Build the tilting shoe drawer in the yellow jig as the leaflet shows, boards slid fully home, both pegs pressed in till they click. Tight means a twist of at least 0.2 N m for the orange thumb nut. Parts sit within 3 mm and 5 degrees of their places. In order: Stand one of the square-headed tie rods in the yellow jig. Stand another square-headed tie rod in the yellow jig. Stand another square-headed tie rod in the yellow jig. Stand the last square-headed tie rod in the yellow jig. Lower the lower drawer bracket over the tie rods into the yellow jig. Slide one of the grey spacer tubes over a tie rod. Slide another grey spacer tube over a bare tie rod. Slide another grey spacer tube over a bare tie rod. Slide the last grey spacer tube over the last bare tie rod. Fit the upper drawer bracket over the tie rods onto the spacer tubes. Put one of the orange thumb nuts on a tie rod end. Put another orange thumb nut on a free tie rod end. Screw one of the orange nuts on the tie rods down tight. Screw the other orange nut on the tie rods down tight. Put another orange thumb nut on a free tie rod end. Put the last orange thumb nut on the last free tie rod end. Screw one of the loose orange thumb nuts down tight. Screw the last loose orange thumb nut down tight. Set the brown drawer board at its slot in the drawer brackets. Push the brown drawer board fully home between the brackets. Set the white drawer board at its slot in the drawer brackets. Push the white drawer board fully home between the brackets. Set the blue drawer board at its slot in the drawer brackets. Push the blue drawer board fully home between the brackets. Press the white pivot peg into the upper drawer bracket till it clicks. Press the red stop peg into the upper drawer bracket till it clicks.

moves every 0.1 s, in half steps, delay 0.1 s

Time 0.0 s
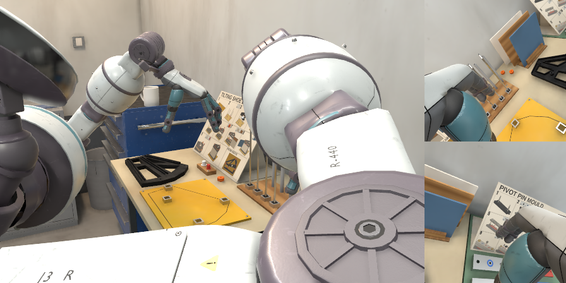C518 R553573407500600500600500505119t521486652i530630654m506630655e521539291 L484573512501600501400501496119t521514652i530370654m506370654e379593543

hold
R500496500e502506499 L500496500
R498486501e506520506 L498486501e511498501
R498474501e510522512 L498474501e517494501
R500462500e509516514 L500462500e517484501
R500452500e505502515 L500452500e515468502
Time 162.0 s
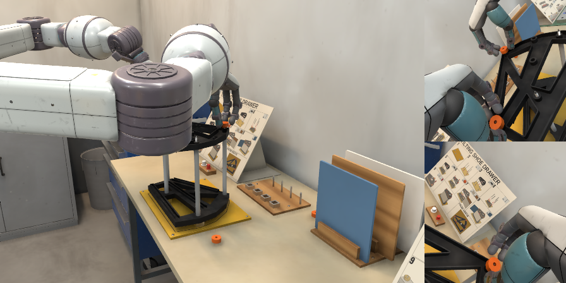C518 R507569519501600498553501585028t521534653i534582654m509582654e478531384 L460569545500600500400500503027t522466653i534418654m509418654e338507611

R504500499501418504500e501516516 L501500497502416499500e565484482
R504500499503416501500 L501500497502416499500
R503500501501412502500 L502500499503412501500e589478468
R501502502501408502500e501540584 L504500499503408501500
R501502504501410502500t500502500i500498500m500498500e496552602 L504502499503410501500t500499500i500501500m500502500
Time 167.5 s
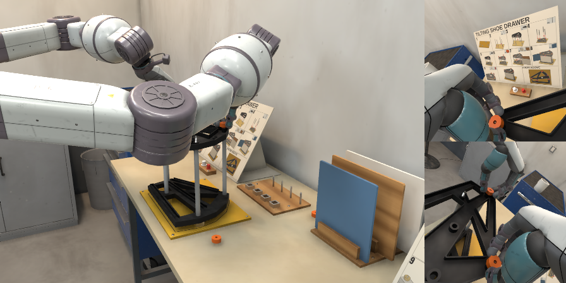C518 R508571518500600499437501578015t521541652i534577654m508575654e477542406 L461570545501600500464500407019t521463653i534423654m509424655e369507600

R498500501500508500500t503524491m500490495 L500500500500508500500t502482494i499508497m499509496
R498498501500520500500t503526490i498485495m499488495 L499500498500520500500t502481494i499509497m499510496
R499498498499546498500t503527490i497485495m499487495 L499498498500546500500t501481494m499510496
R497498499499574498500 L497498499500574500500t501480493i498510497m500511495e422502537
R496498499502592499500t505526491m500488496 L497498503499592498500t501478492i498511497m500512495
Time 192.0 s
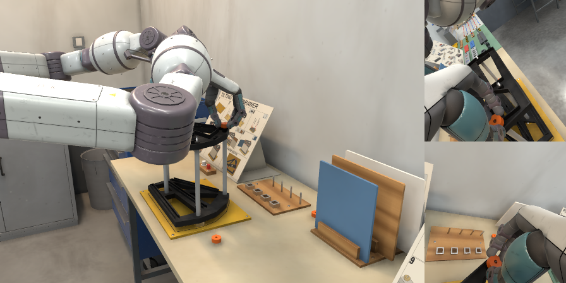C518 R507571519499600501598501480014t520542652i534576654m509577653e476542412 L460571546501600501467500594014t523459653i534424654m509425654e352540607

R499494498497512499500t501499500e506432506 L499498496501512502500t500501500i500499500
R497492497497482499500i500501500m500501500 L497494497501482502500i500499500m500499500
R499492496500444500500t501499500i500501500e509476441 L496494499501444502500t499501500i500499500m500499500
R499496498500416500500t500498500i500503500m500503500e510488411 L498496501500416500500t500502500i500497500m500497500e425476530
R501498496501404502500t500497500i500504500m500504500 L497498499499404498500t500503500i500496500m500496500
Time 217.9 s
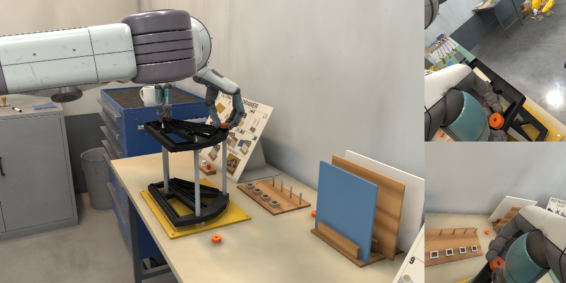C518 R507572520501600500596499472011t511543651i534567652m510580655e478511412 L461571546501600499487501599029t521467653i534417655m509417654e361553600

hold
Rt524530488m497476489
R500500500500500500500
Rt525530488
hold
Rt526530488i497494498
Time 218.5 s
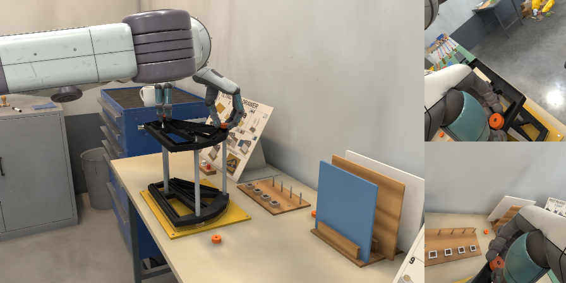C518 R507572520501600499596499473010t511543651i534568652m509580655e477511413 L461571546501600499487501599029t521467653i534417655m509417654e360553601

hold
R500500500500500500500
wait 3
Rt516520494i498495498m499484493
Rt504505500i500499500m500496499
Rt500499500i500501500m500501500
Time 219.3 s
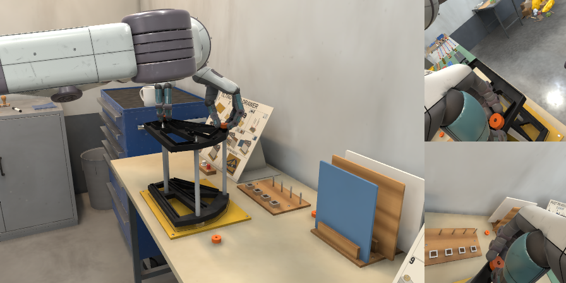C518 R507572520501600498597498475011t512543651i533568652m509580655e477511412 L461571546501600499487501599029t521467653i534417655m509417654e360553601

hold
Rt501499500i500502500
Ri500502500m500500499
Rt502497500i500505501m500503500
Rt507492501i500512502m500505500
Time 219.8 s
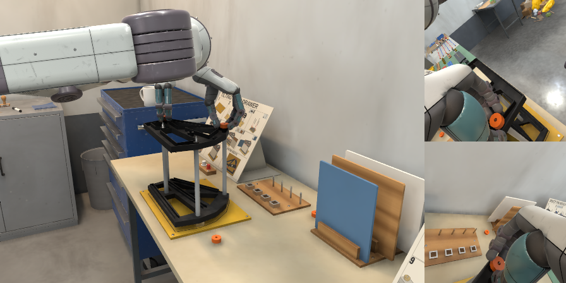C518 R507572520501600499596499473015t510540651i534570652m509582655e477511413 L461571546501600499487501599029t521467653i534417655m509417654e360553601

Rt511491502i500514502m500504500
Rt513491502i500513501m500500499
Rt512493502i500505501m500498499
Rt511495501i500499500m500497499
Ri500497500
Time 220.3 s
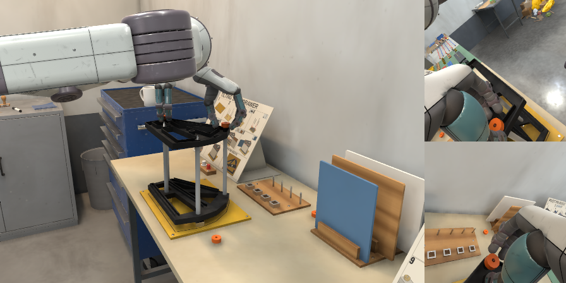C518 R507572519501600498596499473032t519533652i534586655m509585655e477511412 L461571546501600499487501599030t521468653i534417655m509417654e361553600

Rt509496501
Rm500499500
Rt508496502 Lt501498500
Lt501497500
R497500505502504499500i500498500
R499500503503508501500 Lt501496500
R499500503503508501500 Lt501496500
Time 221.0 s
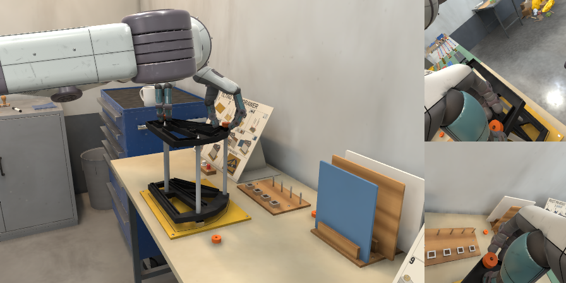C518 R507571519501600498596499473030t522533654i534584655m509583654e477511412 L461571546501600499487501599031t521469653i534417655m509417654e360553601

R499498503t507497501 Lt501496500
Rt506498501
R499496504 Lt501496499
R499494504t505498500i499499500 Lt501496499
R499492504 Lt501496499
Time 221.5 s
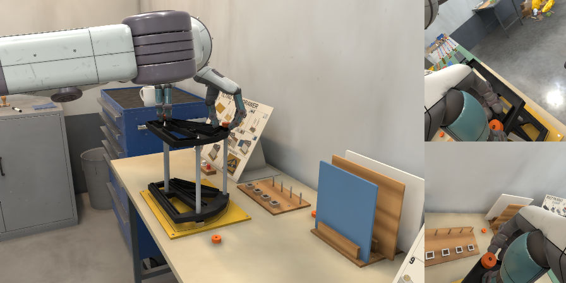C518 R507571519500600499595499470030t523532654i534583655m509583654e478511412 L461571546501600499487501599030t521467654i534417655m509417654e360553601

R497488505 Lt501496499
R497486505t504500499
R499486503t498502499 Lt500499500
R500488500t495502500i501501500 Lt499502500
R502486499t495502500
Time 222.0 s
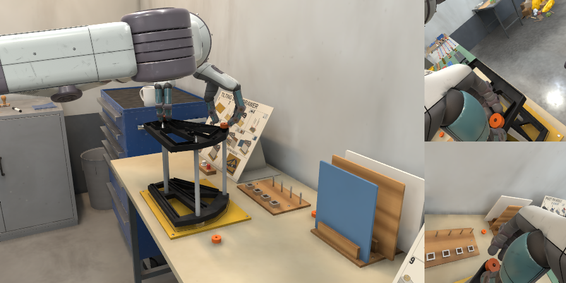C518 R507568519500600499595499469030t525532653i533582655m509583654e477510413 L461571546501600499487501599026t522464653i534417655m509417654e360553601

R500488500 Lt499502500
R500492500
hold
hold
hold
R502484499 L499482496503506501500
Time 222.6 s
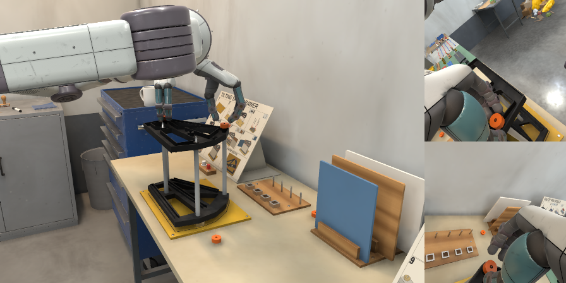C518 R507566519500600499595500469029t521533653i534583655m509583654e477509412 L461571546501600499487501599029t521466653i534417655m509417654e360553601

R508470498498498501500t500498500i500502500m500502500 L495464497
R531472492497490499500e498478488 L494444500503498501500
R557492486496480499500e500484481 L490446509500488500500
R580512481494472500500 L484460522500476500500
R593530477494468500500 L479484532500466500500
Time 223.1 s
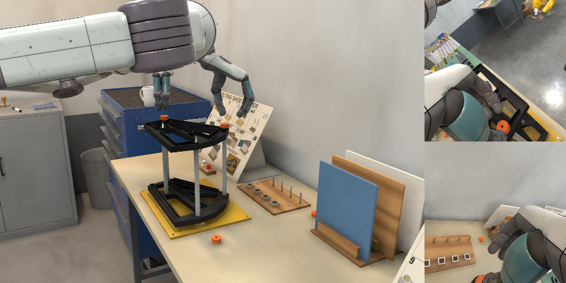C518 R515562518501600497598499478033t521531653i534585655m509585654e477506411 L460561547501600501484500599029t521466653i534417655m509417654e362549601

R597546474493464498500 L475498539500460500500
R594560471493462498500e505528461 L475498539500460500500
R588570466493460498500e505530461 L474496537500460500500
R582574466495460497500 L475496535500458500500
R579582465495460497500 L475502535500458500500
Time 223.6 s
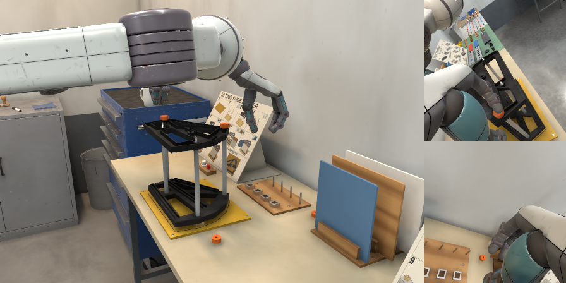C518 R538575511503599490599498510033t521531653i534585655m509585654e478511403 L453559556500600501452499588029t521466653i534417655m509417654e346547607

R580582467494462495500 L476498537499458498500
R580580467492462496500e502540479 L475498535499460498500
R578582467493462498500e500538485 L475498535500460500500e435480514
R578578469493460498500e500540492 L477498534500460500500
R578578467493462498500e497544497 L477496534502460499500
